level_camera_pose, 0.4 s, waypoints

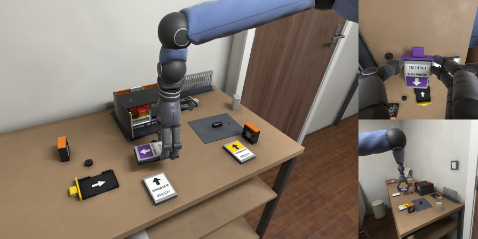R -27 510 594, -7 100 -3, 30 -1 -95, 66, tips 0 -45 176, 15 45 178, -15 41 178. Base. Camera 1388, 2 56 83, 100 -4 0
R493628399493600497530499405066t500500500i500500500m500500500 B500500500

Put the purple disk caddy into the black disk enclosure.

R500627407491600500470498405051t500537489i500468493m500474494
